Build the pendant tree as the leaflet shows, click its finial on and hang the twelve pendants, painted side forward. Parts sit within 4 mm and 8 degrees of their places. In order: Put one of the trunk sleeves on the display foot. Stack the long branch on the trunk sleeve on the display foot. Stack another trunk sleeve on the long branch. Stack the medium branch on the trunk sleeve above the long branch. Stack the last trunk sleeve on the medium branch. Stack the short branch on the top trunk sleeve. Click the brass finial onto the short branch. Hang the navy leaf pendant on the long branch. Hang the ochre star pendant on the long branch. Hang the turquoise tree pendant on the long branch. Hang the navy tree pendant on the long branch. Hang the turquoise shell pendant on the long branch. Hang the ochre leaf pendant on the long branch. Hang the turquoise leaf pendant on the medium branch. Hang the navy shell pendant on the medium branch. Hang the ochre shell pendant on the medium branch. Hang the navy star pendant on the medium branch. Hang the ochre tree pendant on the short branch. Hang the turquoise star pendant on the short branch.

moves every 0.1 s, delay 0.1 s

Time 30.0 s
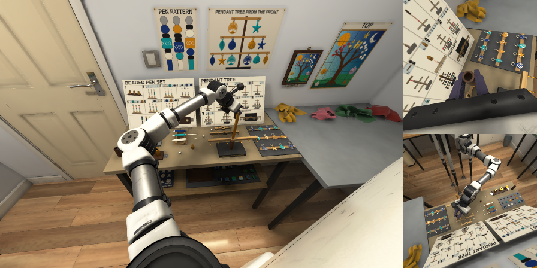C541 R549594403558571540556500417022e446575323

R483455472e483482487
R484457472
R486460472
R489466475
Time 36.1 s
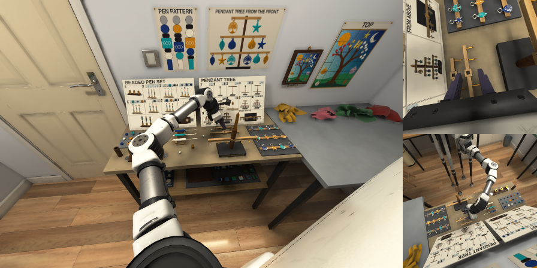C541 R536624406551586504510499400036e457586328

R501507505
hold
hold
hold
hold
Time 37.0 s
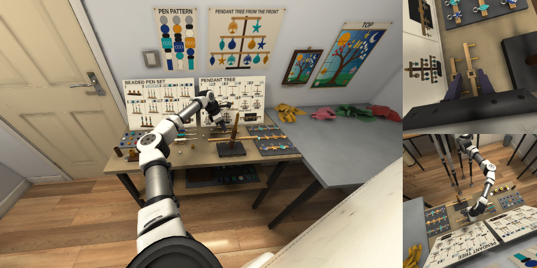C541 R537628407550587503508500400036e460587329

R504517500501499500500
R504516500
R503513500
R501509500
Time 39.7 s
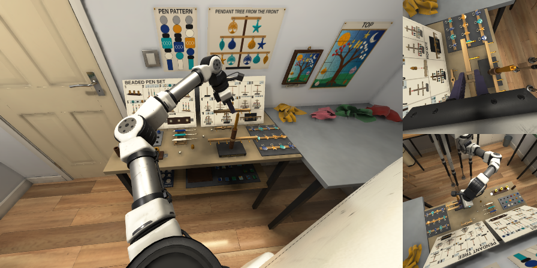C541 R539584389550586504508500400021e453567325

R501470482
R500480487
R500488491
R500495495
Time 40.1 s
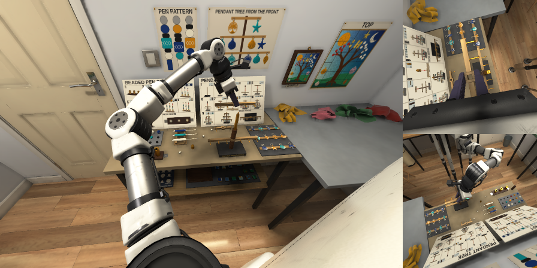C541 R539572382550586504508500400021e451559322

hold
R500500500500501500500
hold
hold
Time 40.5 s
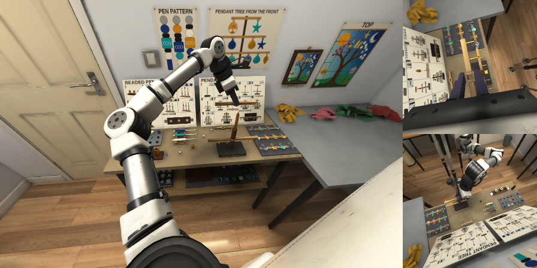C541 R539572381550586503507500400021e451559322

hold
R501501495
R502502490
R503502483
R504503480
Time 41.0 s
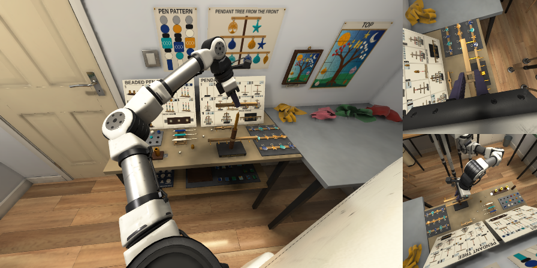C541 R540572379550586504507500400021e450559322

R503505481e491507497
R503508486e493507498
R501511493e495507499
R500513498
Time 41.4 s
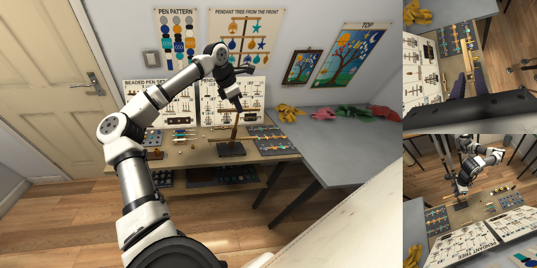C541 R541576372550586504507500400021e446562320

R500516500
R500520500
R500529501
R500536501
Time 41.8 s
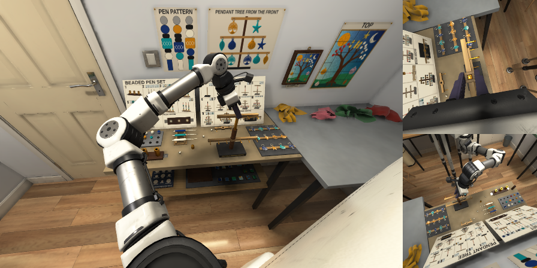C541 R541584372550586503507500400021e444567320

R500537500
R500533500
R500522500
R500511500
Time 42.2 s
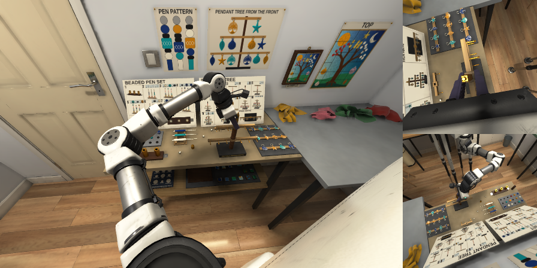C541 R541597372550586504507500400021e442573319

hold
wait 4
R500501500500500500513
hold
hold
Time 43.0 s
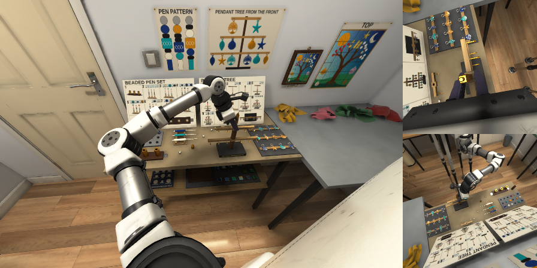C541 R541598372550586504507501400022e441574319

hold
hold
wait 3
R497494500
R493488500500500500510
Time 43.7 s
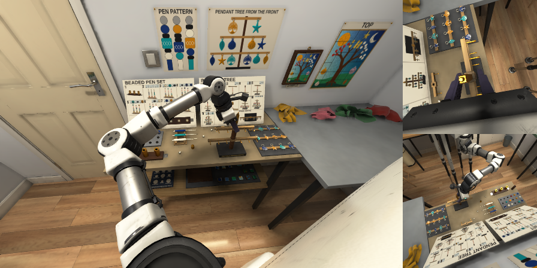C541 R541598372550586504507500400034e441574319

R487481499500499501500
R481479499499497501500
R467485497499492501500
R454495496500488502500
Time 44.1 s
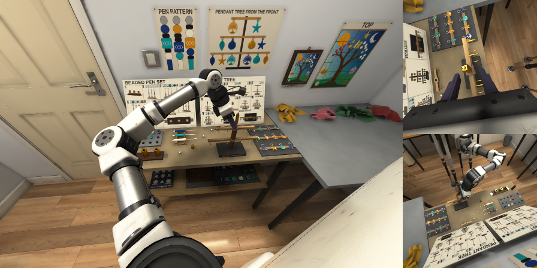C541 R535591371549587505510500401044e436570315

R445501495500486502500
R444504495499487502500
R444506495499489502500
R444508495499490502500
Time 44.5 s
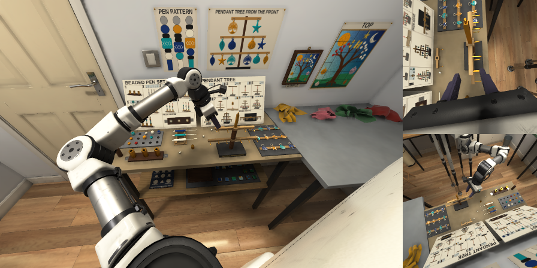C541 R512591370545588514529500404044e422570301

R443508494499490502500
R443509495499490502500
R444509495499490502500
R444510495499491502500
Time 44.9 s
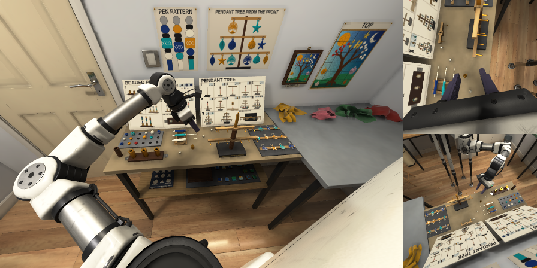C541 R491594368541589519541500409044e414573290

R443510495499491502500
R444511495499491501500
R444511495499491501500e489512472
R444512495499491502500
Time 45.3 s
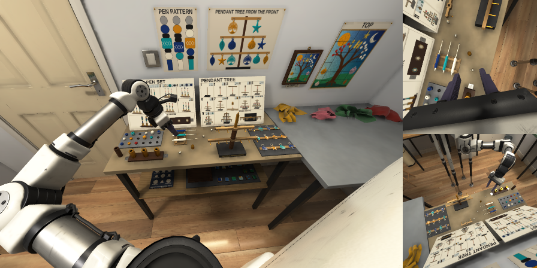C541 R465599366536590523554500416044e406577274

R444513496499491502500
R444513496499491502500
R444514496499490501500
R444514496499489502500
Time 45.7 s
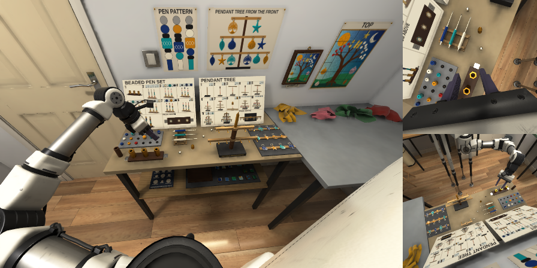C541 R441604364531591526565500424044e403580264

R444515496498488502500
R445516496498487502500
R445518497498486502500
R446518498498485502500
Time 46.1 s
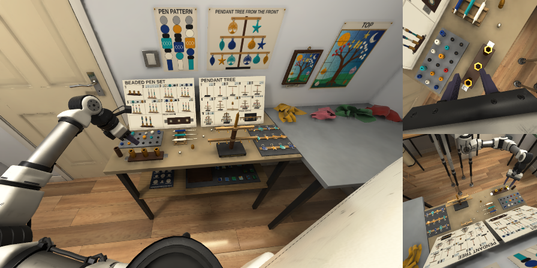C541 R418611363524593529577500436044e402582259

R452517498498485502500
R460515499499487502500
R472511499499490501500
R483507499499494501500
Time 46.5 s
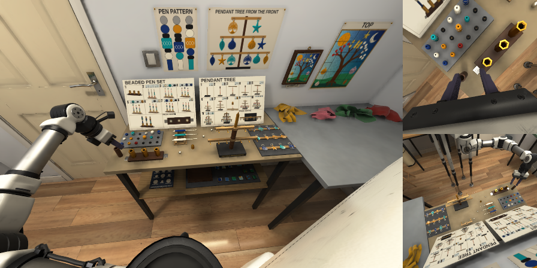C541 R401617363517594531587500451044e402583257

R492503500500497501500
hold
hold
hold
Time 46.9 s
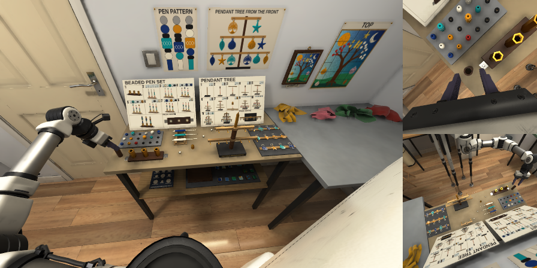C541 R396619362515594531590500456044e402583257

hold
R500503501
R500507503
R499512504
R499516505
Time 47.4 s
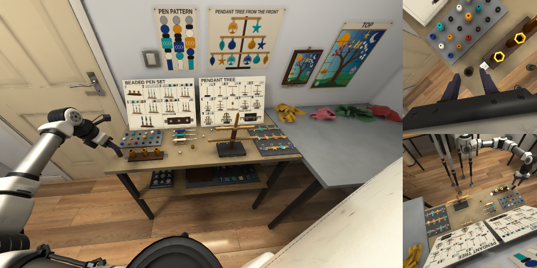C541 R396622363515594531590500456044e402584258

R500517505
R502516505
R502512503
R501509501
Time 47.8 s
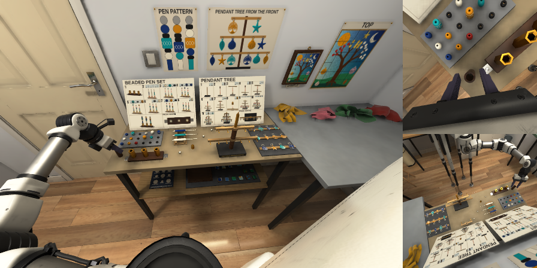C541 R396628365515594531590500456044e402587259

R500504501
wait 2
R500500500500500500460
R500500499499500500460
R500500500499500500460
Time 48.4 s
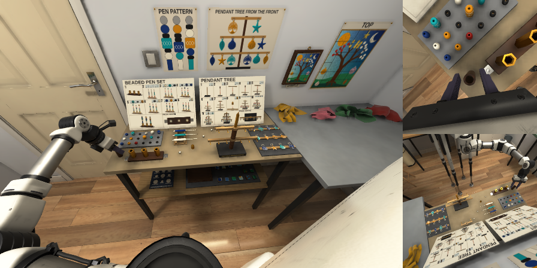C541 R396629365515594531590500456044e402588259

R500500500
hold
R500500500500500500470
R500500500
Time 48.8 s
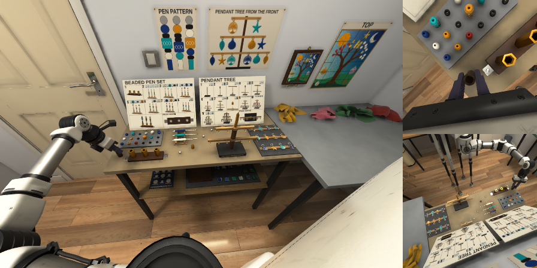C541 R396629365515594530590500456022e402587259

hold
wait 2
R500492499
R501483498
R508471498500504500500
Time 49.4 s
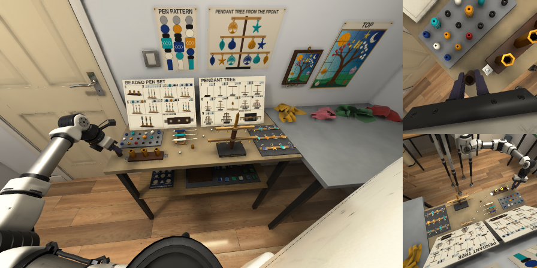C541 R396626365515594530590500456022e402586259

R519465500500508499500
R532463504500512500500
R543467507500513500500
R550470510500514500500
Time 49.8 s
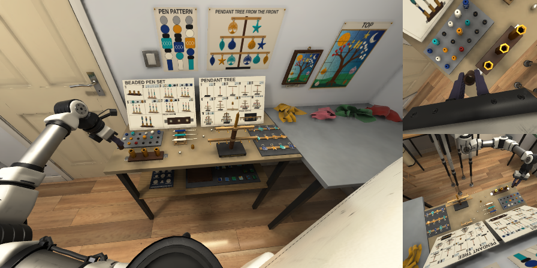C541 R408611366519594528582500443022e403579262

R552473510500514499500
R553475511500513499500
R554477510500512500500
R554478510500512500500e509491527
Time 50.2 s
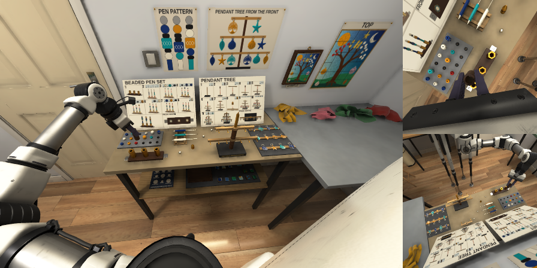C541 R431601370524594524570500429022e405573271

R554479510500512500500
R554480510500512499500
R555480510500512499500
R555481510500512500500
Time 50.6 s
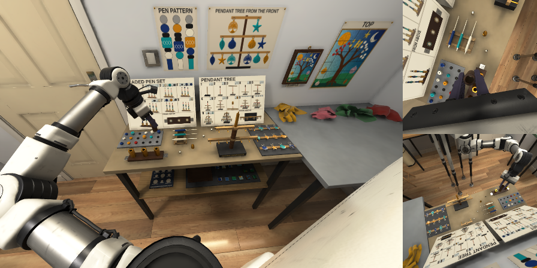C541 R453591374528594519557500418022e410568282

R555481510500511500500
R555482508500511500500
R555482508500511500500
R555482508500511499500
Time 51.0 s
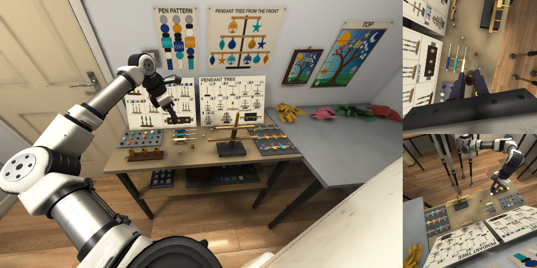C541 R477584377530594514543500410022e419563295

R556482508500511499500
R556483507501511500500
R556483506501511500500
R555483505500510500500
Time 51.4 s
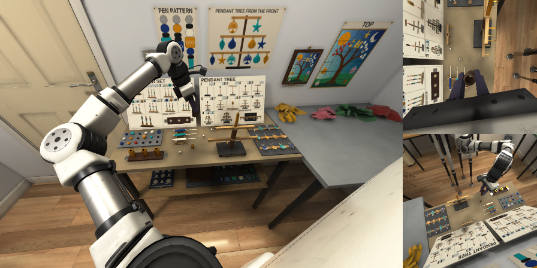C541 R500576380533594509528500404022e431557308

R555483505500509500500
R555483504500509500500
R553483503501509499500
R545486502501508499500
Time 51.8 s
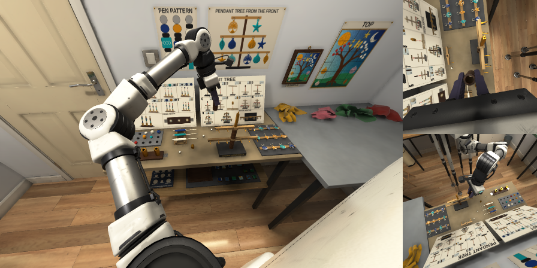C541 R520570381533594505516500401022e444553316

R536489501500506500500
R525493500500504500500
R516495500
R507497500500501500500
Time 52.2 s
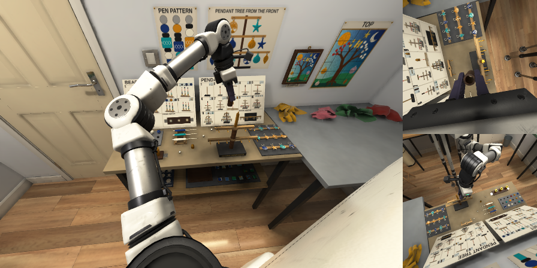C541 R535566381534594503508500400022e457549322

R502499500500501500500
hold
hold
hold
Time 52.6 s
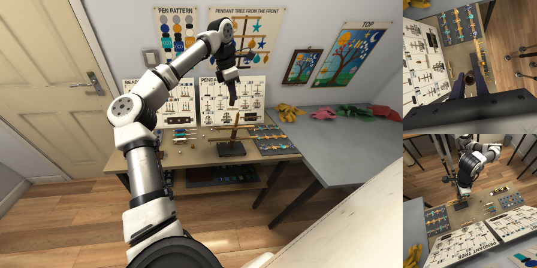C541 R535566381534594502507500400022e458549322

R503501496
R506501491
R509502486
R511502482
R511504482
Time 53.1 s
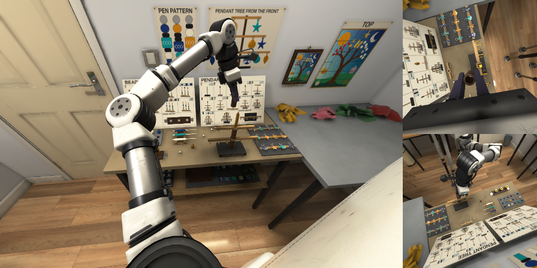C541 R538566377534594503507500400022e456549321

R510506485
R506509491
R503512496
R500514499
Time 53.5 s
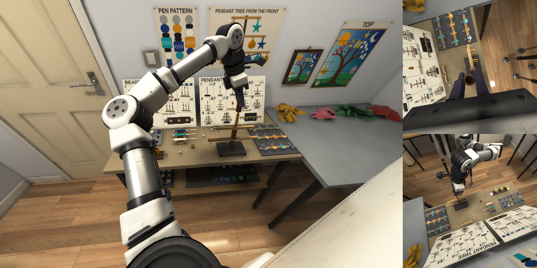C541 R541569372534594503507500400022e454550321

R500517500
R500524501
R500531501
R500534500
